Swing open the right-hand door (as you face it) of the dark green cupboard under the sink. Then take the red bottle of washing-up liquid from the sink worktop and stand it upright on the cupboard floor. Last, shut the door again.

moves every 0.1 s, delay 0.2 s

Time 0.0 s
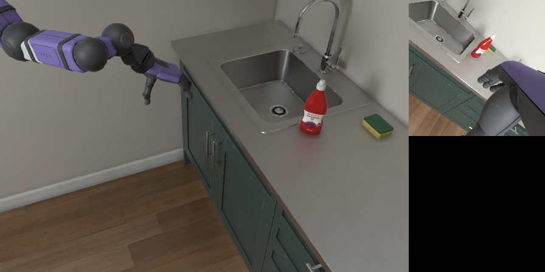C543 R480667470501600500592499539093t515490622i521603619m504605623r487605619l472601598e390628473

hold
B505500500
B517500500
B534500500
B548500500
B555500500
B554500500
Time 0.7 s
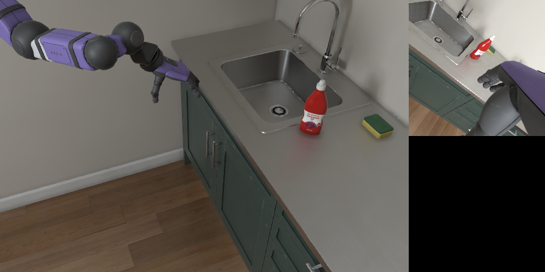C543 R488667473501600500592499539093t515490622i521603619m504605623r487605619l472601598e396628475

B545500500
B530500500
hold
hold
hold
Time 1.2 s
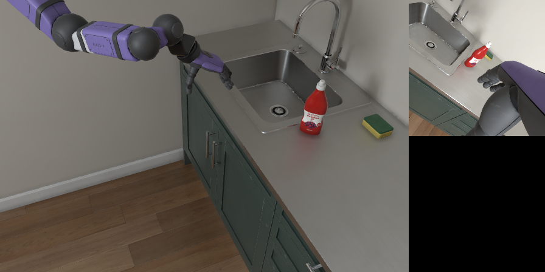C543 R509666482501600500592499539093t515490622i521603619m504605623r487605619l472601598e418628484

hold
hold
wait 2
R500501500
R500505500e500505500
R500511500e500511500
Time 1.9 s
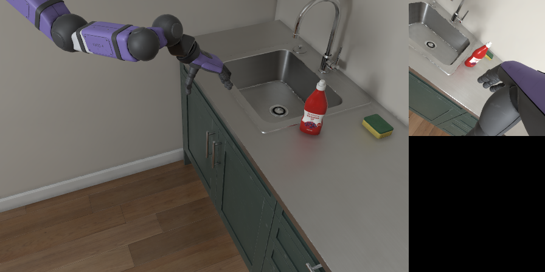C543 R508667481501600500592499539093t515490622i521603619m504605623r487605619l472602598e418628484

R500518500e500518500
R500522500e500522500
R500526500e499525501
R500527500e499525501
R500525500e499524501
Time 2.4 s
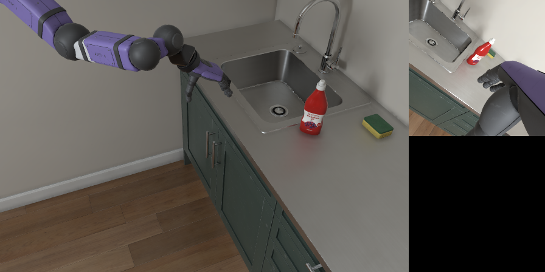C543 R508675481501600500592499539093t515490622i521603619m504605623r487605619l472601598e418635485

R500522500e500522500
R500521500e500522500
R500522500e500522500
R500522500e500522500
R500522500e500522500
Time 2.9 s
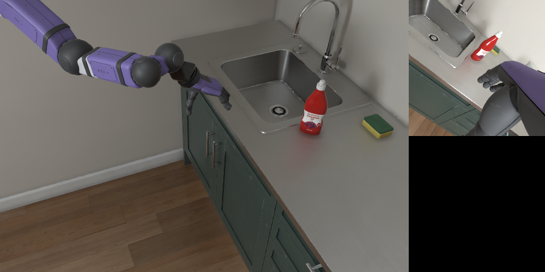C543 R508687481501600500592499539093t515490622i521603619m504605623r487605619l472601598e418647485

R500520500e500521500
R500521500e500521500
R500520500e500520500
R500520500e500520500
R500520500e500520500
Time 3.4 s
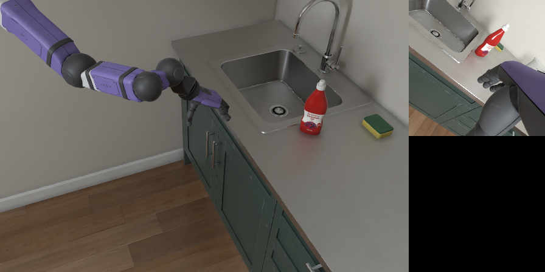C543 R508698481501600500592499539093t515490622i521603619m504605623r487605619l472601598e418658485

R500520500e500520500
R500520500e500520500
R500520500e500520500
R500519500e500520500
R500519500e500520500
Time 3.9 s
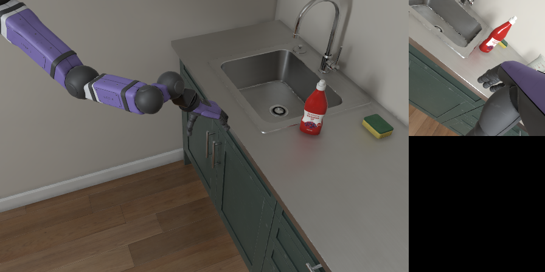C543 R508708481501600500592499539093t515490622i521603619m504605623r487605619l472602598e418668485

R500519500e501520499
R500516500e502518499
R500510500e502513499
R501504499
hold
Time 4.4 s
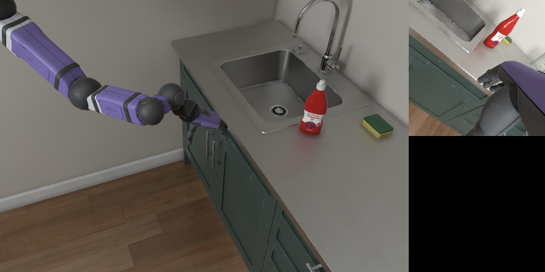C543 R508717482501600500592499539093t515490622i521603619m504605623r487605619l472601598e418678485

R500501500
hold
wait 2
R500502500
R500505500e500505500
R500511500e500511500
